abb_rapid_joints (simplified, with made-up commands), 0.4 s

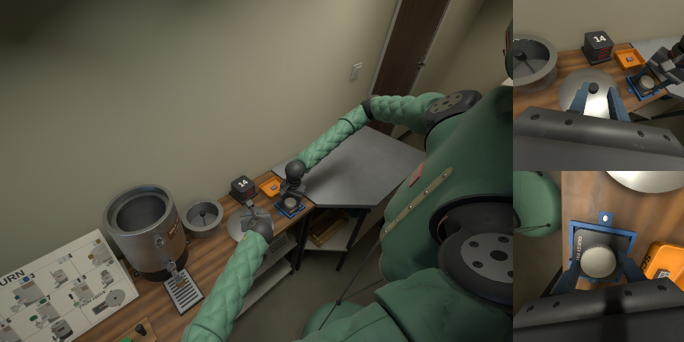R joints 42 61 -81 121 -128 74 -24, 514 -285 39, 0 0 -100, 100 -3 0, 68. L joints 60 42 -99 122 10 -35 -123, 604 -49 163, 45 -68 -57, -83 -55 0, 34. Torso joints 856. Camera 323 519 970, 32 -67 -67, -90 -43 0
T_ROB_R: MoveAbsJ [41.9,60.8,-81.1,121.2,-128.2,74.0,-24.1], v10, fine, tool0;
T_ROB_R: g_MoveTo 68.4;
T_ROB_L: MoveAbsJ [59.9,41.9,-99.4,122.2,9.8,-35.5,-123.4], v10, fine, tool0;
T_ROB_L: g_MoveTo 33.8;
Set_torso [855.9];

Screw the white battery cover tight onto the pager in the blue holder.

T_ROB_R: MoveAbsJ [42.3,60.8,-81.5,121.2,-128.0,73.9,-28.3], v10, fine, tool0;
T_ROB_R: g_MoveTo 48.5;
